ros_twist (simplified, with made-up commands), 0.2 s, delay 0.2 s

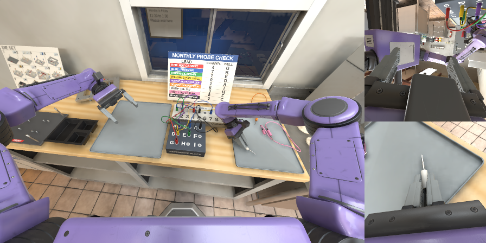R 428 -317 22, -53 -55 -64, -72 70 0, 12. L 477 235 217, -56 -74 -36, 76 -64 13, 94. Base. Head 0 52. Camera 126 0 595, 62 0 -78, 0 -100 0

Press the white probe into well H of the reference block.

right_twist: {linear: {x: 0.000, y: 0.001, z: 0.037}, angular: {x: -0.01, y: -0.02, z: 0.00}}
right_gripper: {position: 0.000}
left_twist: {linear: {x: 0.000, y: 0.000, z: 0.000}, angular: {x: 0.00, y: 0.00, z: 0.00}}
left_gripper: {position: 0.094}
cmd_vel: {linear: {x: 0.000, y: 0.000}, angular: {z: 0.00}}
head: {pan: 0.00, tilt: 0.00}
